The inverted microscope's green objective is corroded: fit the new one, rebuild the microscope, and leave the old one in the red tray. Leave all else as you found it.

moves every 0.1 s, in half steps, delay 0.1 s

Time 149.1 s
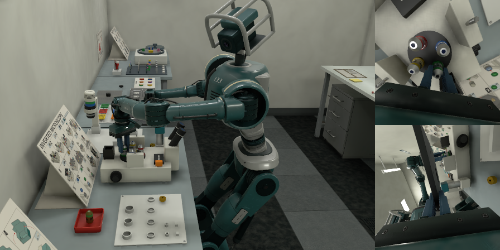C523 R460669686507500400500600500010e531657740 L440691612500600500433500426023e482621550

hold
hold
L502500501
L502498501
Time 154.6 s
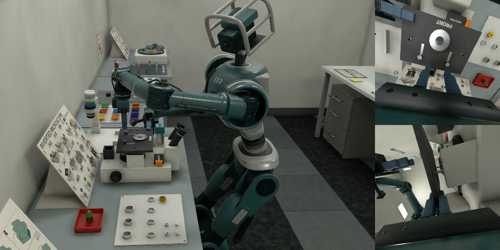C523 R465676631507500400503600500010e527674723 L442660609500600501513501401034e483604545

R501512498e507512488
R500510500492500504500e507512488
R502508501491500505500e507512488
R500506500491500505500e507512488
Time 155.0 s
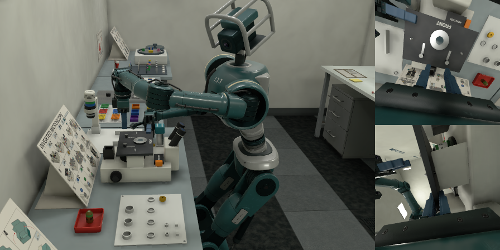C523 R465679631507499400502600499010e528675722 L442661609500600501513501401034e483604545

R501502498e506510489
Re503508492
Re505506494
Re505506494
Re502506494
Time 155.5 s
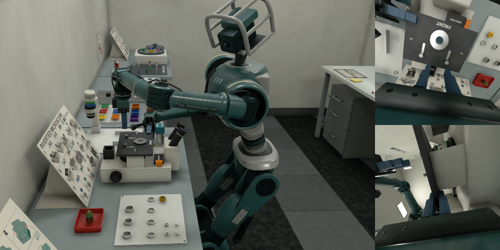C523 R465680631507498400501600498010e528676721 L442661609500600501513501401034e483604545

Re502506494
Re504506495
R501500498501500498528e503506492
Re503506492
hold
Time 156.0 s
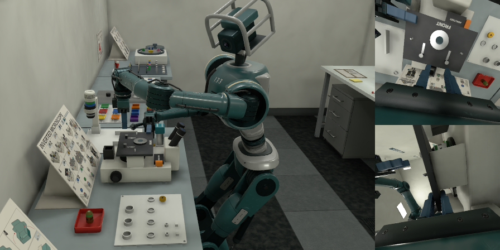C523 R466679631507500400501600500025e528676721 L442660609500600501513501401034e483604545

R499502502497500500500
hold
R502502501
R501502511 L505500491500494500504
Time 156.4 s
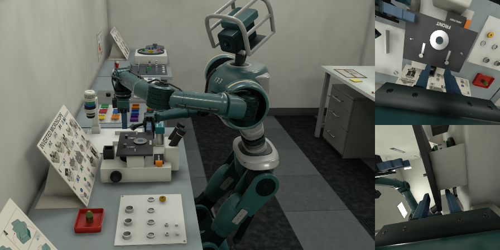C523 R466680632507499400501600499038e528677720 L442661609500600501513501401034e483604545

R498500532 L515502474500482500500
R494500556502500501500 L528504448498466499500
R495502582505500506500 L539504427498452499500
R497508579514498518500 L546506414500444500500e540490409
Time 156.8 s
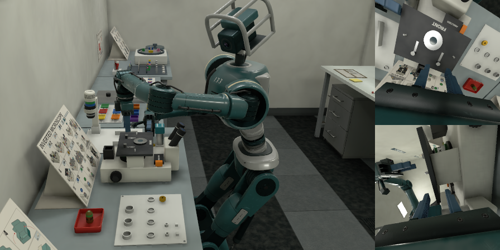C523 R465680643507500400499600500038e531674725 L448661598500600500536500407038e487604533

R500518558524496534500 L551506408500438500500
R500522536534494544500 L552508406498436499500
R499524524536492548500 L552514406500436497500
R500524520536488548500e493468525 L554526411500436497500
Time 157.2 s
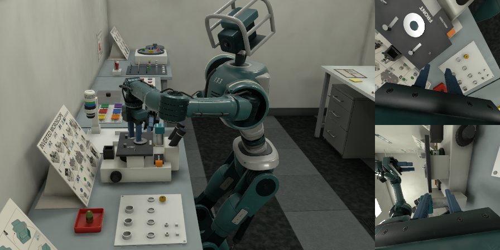C523 R464685653507525403468592521038e531667732 L459663578500600501575501434038e499603513

R502526517537484547500 L556544422498438499500
R502526520538480545500 L556562435498440499500
R502524520537478541500 L552576449498444499500
R502522520537476541500 L549588462498450499500
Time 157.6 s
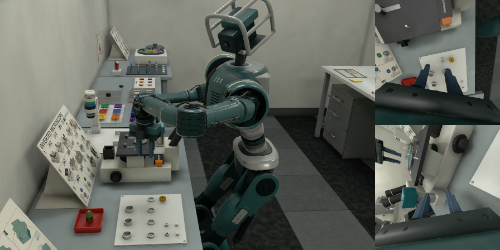C523 R465690657507553415436567537038e529661736 L471676563500600500596500474038e512609500

R501522518537472541500 L549594470498452499500e532534475
R501522521537468537500 L545592474500456500500e528532481
R501522521537466534500 L544590476500458500500
R501522521537466531500 L536574480498464499500
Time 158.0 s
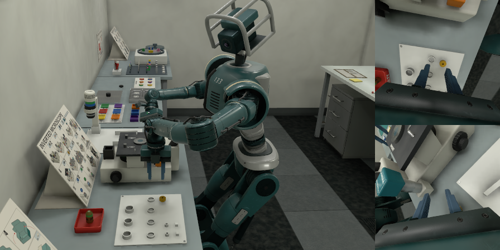C523 R465696661505575435412535533038e526657738 L481696557500600500600500507038e519617495

R503522522538464529500 L527556485498474499500
R503520522538460527500 L516532492500484500500
R501520521538458522500 L508512496
R501518521538458519500
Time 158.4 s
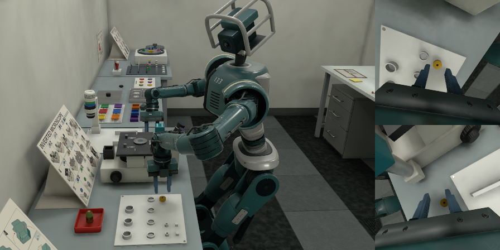C523 R466701667503593464400506507038e521656737 L486704555500600500598500521038e521621494

R502518524538456517500
R503518522537456514500
R501516521537458511500
R501514518532464507500
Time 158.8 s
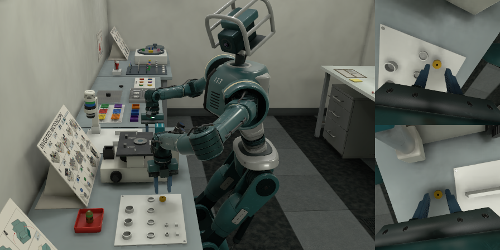C523 R466705672501600491403498474038e515656734 L486704555500600500598500521038e521621494

R502510514523474503500
R501506508514484501500
hold
hold
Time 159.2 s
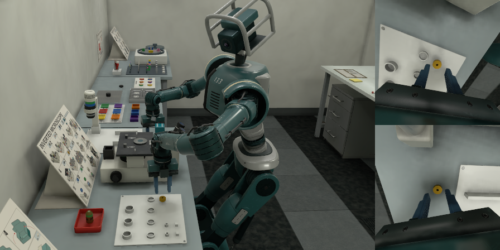C523 R466706674500600500407500464038e513656733 L485704555500600500598500521038e521621494

hold
R501518498 L500512500
R501536498 L498526499
R501542498 L498534499
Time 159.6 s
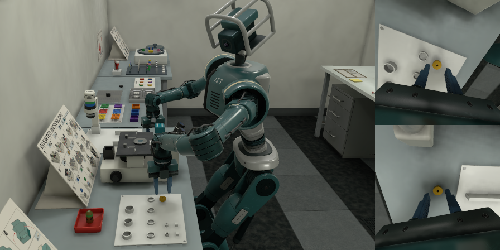C523 R466710673500600500406500465038e513657732 L485707555500600500598500520038e520622494

R500538497 L497534500
R500522500 L500530500
R500506500 L500524500
L500514500
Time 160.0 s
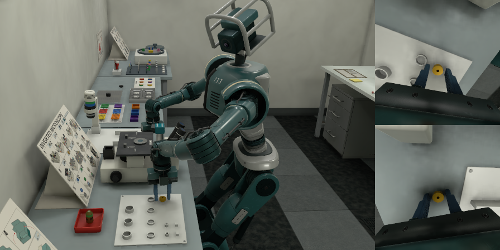C523 R466715673500600500406500465038e514659731 L485714555500600500598500520038e519625495

R500500500
hold
R500500500500498500478 L500500500500500500478
hold
R500500500500500500500
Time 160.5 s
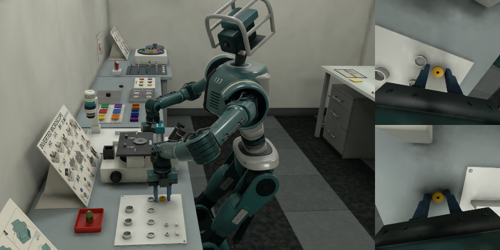C523 R466715673500600500407500464032e514659731 L485714555500600500598500520030e519625495

hold
hold
hold
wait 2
R500482500 L500482500
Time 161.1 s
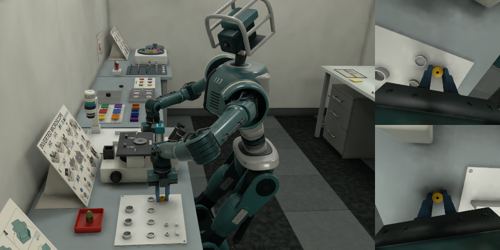C523 R466715673500600500407500464024e514659731 L485714555500600500598500520024e519625495

R500460500 L499460502500498500500
R497434498500494500500 L498434503500492500500e506470495
R495418494500484500500 L494418505500480500500e508464493
R488412483500460500500 L480416512500454500500e498470499
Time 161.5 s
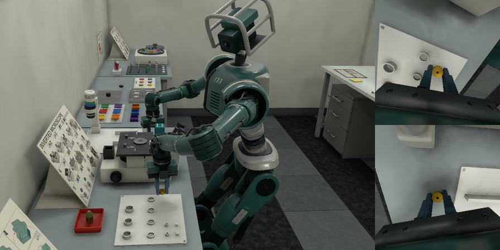C523 R466702673500600500409500459024e511655732 L484701555500600500596500528024e521620494

R482414474501436498500 L471420521500430500500e484474508
R478420470501424498500e444460484 L467430523500420497500e476474514
R478424470500420500500e443442489 L466436521500418497500e474476518
R477426467500418500500e445432485 L464436523500416500500e475476519
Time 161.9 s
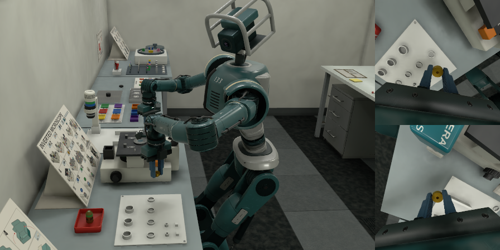C523 R461684667500600500443500418024e500645729 L477685560501600500565499576024e516614496

R478430463500418500500e449432481 L466438524500416500500
R480440454500418500500e451438472 L465446526498416499500
R480452444500418500500e451446462 L463452532498416499500
R480468431500418500500e451466446 L462462542500416500500
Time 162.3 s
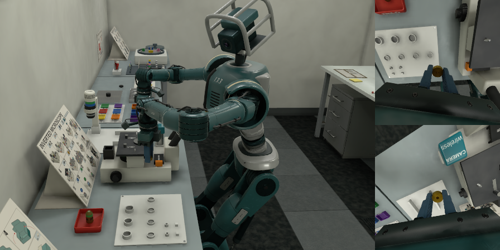C523 R457670657500600501503501400024e489632723 L469673566501600500507500600024e509609502

R481482420499418502500e452474438 L462472552500416500500
R483494414499422502500e456474436 L459484562500416500500
R485500418500428500500e462482435 L459494569499416502500
R489500436500444500500 L460502571499420502500
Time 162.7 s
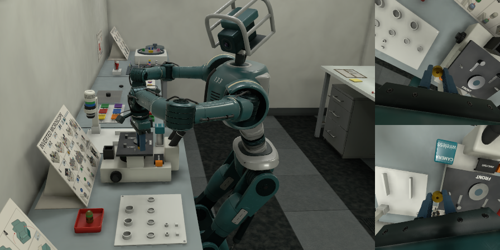C523 R453668639500600501558500418024e479627708 L461669579500600500446500584024e498606513

R494500455499462502500 L463504567500426500500
R496500479499482502500 L472502552500442500500
R499500494 L482500536500460500500
L491500518500480500500
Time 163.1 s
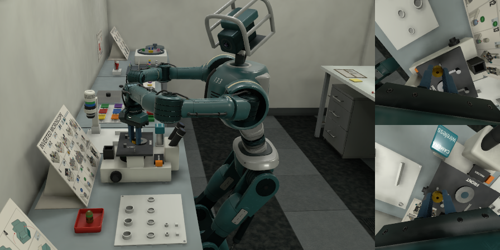C523 R452668633500600500571500430024e477626703 L455669591501600500415500553024e491606525

hold
hold
hold
hold
R500514500 L502520501
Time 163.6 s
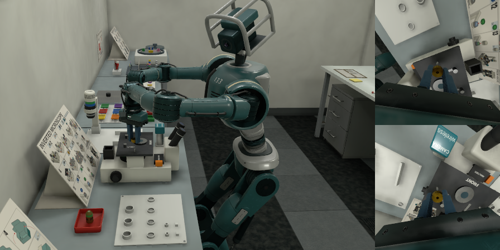C523 R452668633500600500571500430024e477626703 L454669592501600500414500551024e490606525

R500526500 L502536501
R497532500 L502538501
R497530500 L502530501
R500526500 L500524500
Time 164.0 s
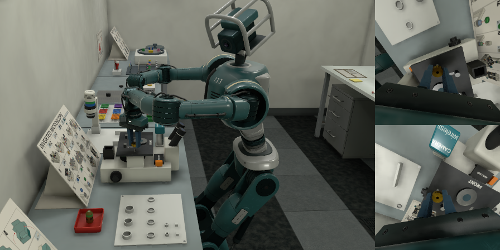C523 R452675633500600500571500430024e477630704 L455677592501600500414500551024e490610526

R500520500 L500520500
R500516500 L500512500
R500514500
R500510500
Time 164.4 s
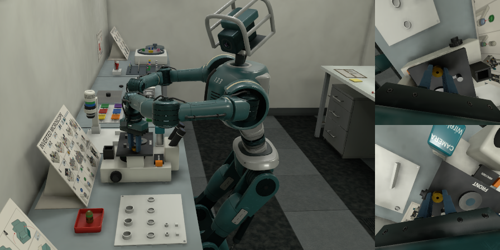C523 R452678633500600500571500430024e478631704 L455679592500600500414500551024e490611526

hold
hold
R500508500500542497500 L499504502502542501500e501496498
R500508500498586499500 L499504502502586501500
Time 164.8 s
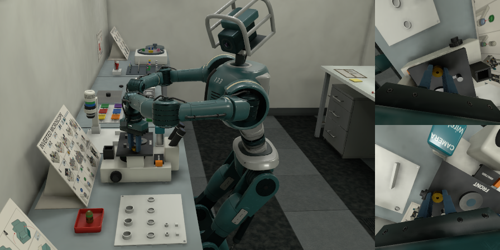C523 R452678633500600500562500422024e478632704 L455679592500600500421500561024e490610526

R500508500498604499500 L499504502502604501500
R500508500498604499500 L499504502502604501500e499504502
R502508501498604499500 L499504502502604501500
R500508503500604497500 L499504502502604501500
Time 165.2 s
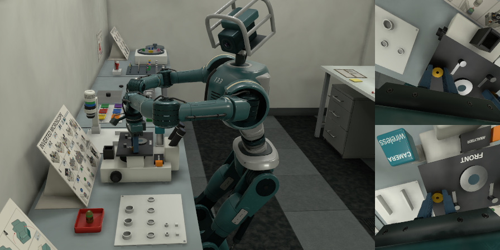C523 R452678633499600500480500402024e478634703 L455679592500600500496500600024e490611526

R500506503500604497500e501508498 L499504502503604500500e500502500
R500506503498604499500 L499504502503604500500
R500506503498604499500 L499504502502604501500
R500506503498604499500 L499504502502604501500e499504502
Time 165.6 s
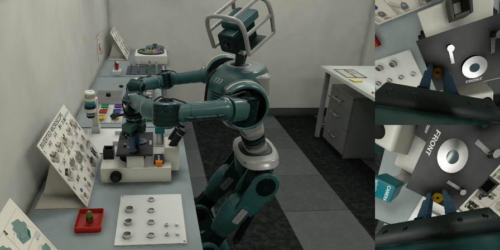C523 R452678633500600500423500436024e478636702 L455679592500600500560500580024e490612525

R500506503498606499500 L499504502503606500500
R500506503498604499500 L499504502503604500500
R500506503498604499500e499494504 L499504502502604501500e498502499
R502506504498606499500 L499504502500606500500
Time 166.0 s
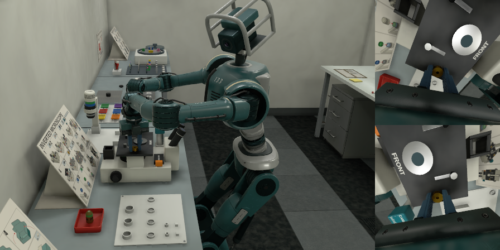C523 R452678633499600500401499510024e478637702 L455679592500600500599500514024e490612525

R502506504500604497500e502504501 L500504503501604498500
R502506504500604497500 L500504503503604500500
R502506504500606497500e500500503 L500504503503606500500e498500499
R503506502500606497500e499490504 L500504503502604501500
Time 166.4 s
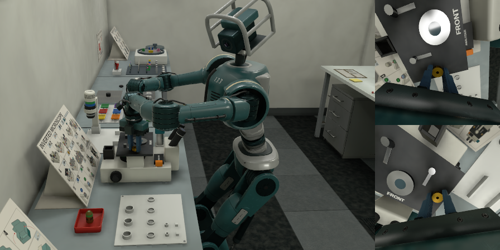C523 R452678633499600500437500577024e479638702 L455679592500600500580500440024e490612525

R503506502498604499500 L500504503502604501500
R503506502498604499500 L500504503503606500500
R503506502500604497500e503510500 L500502503503606500500
R503506502498604496500e499492504 L500502503502604501500
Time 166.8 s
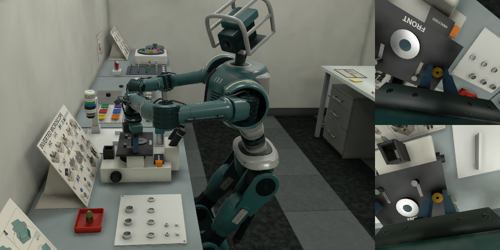C523 R452678633499600500510500600024e479638702 L455679592500600500515500401024e490613525

R503506502497604498500 L502502501502604501500
R503506502498606499500 L502502501503604500500e501496498
R503506502498606499500e503512500 L502502501503604500500
R503506502498598499500 L502502501501598498500
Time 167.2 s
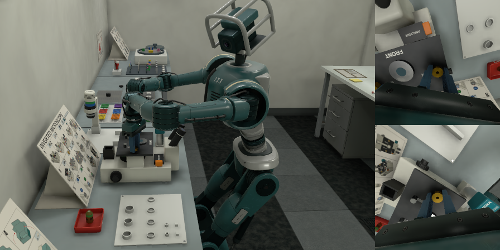C523 R452678633500600500577500564024e479639702 L455679592500600500441500419024e490613525

R502506501498560499500 L500502500501560498500
hold
L500502500501504498500
hold
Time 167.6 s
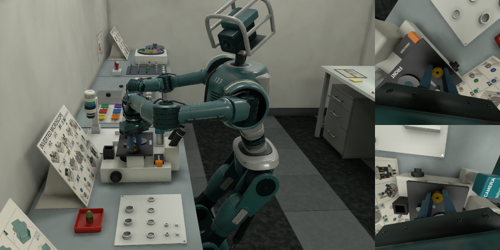C523 R452678633500600500591500542024e479640702 L455679592500600500421500438024e490613525

hold
R502504501500502500510e500496503 L500502500501498498510
R502500501500494500509e496482505 L500500500501492498509
R500498500500456500500e494470508 L500500500500456500500
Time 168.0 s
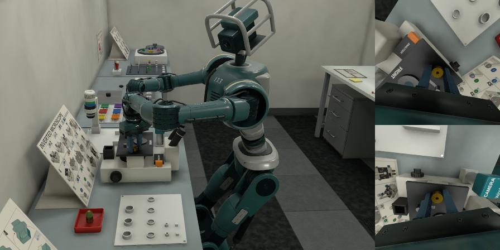C523 R452679633500600500590500543033e479638702 L455680592500600500423500437033e490613525

R500498500500416500500 L500498500500416500500
R500500500500398500500 L499498502500396500500
R500500500502394501500 L500500500498392499500e500498500
R500500500502392501500 L500500500498394499500
